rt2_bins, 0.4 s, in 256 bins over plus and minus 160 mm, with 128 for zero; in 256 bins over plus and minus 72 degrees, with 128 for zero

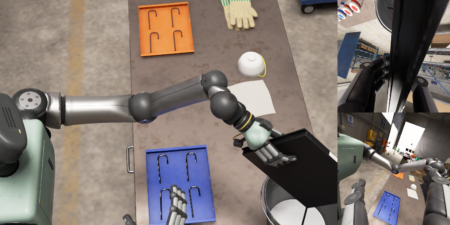R 439 -155 576, -20 98 -7, 89 21 41, 126, tips 0 -75 145, 23 74 147, 0 74 147, -23 74 147. L 816 7 479, 72 -46 -52, 47 87 -11, 0, tips 0 7 144, 23 -7 146, 0 -8 146, -23 -9 147. Camera 502 -667 1738, 0 56 -83, 100 -7 -5

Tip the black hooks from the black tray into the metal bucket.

0 128 128 128 128 128 128 0 128 128 128 128 128 128 128 128 128 128 128 128 136 151 125 107 140 141 255 128 128 128 128 128 128 128 128 128 128 130 127
